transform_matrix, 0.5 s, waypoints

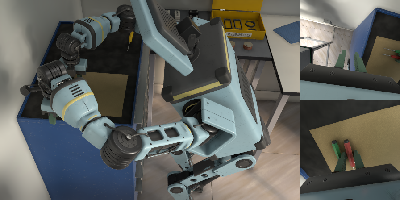R 589 -27 976, 0 1 -100, -100 0 0, 24. L 587 258 1086, 17 1 -99, 1 -100 -1, 26. Base. Camera 221 958 1961, 3 -68 -73, -100 -7 3
right matrix: 0.000 -1.000 -0.002 0.589 -1.000 0.000 0.005 -0.027 -0.005 0.002 -1.000 0.976; gripper: 0.024
left matrix: 0.986 0.007 0.165 0.587 0.006 -1.000 0.007 0.258 0.166 -0.005 -0.986 1.086; gripper: 0.026
base: 0.000 0.000 0.000

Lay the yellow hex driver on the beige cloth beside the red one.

right matrix: -0.001 -1.000 -0.002 0.586 -1.000 0.001 0.006 -0.033 -0.006 0.002 -1.000 1.011; gripper: 0.045
left matrix: 0.986 0.007 0.166 0.587 0.006 -1.000 0.007 0.258 0.166 -0.005 -0.986 1.086
